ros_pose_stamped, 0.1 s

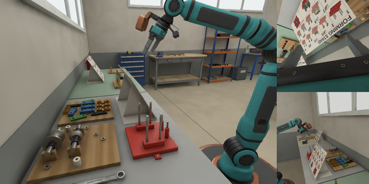R 505 -336 1235, 31 -40 -86, 79 61 0, 110. Base. Camera 922 325 1282, -44 -83 -34, -88 47 -1
pose: {position: {x: 0.5050, y: -0.3364, z: 1.2346}, orientation: {x: 0.426, y: 0.867, z: -0.115, w: 0.234}}
gripper: {position: 0.1100}
base: {forward: 0.0000, left: 0.0000, turn_left: 0.000}

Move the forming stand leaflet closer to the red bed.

pose: {position: {x: 0.5061, y: -0.3364, z: 1.2342}, orientation: {x: 0.426, y: 0.867, z: -0.115, w: 0.233}}
base: {forward: 0.0506, left: -0.0146, turn_left: -0.080}
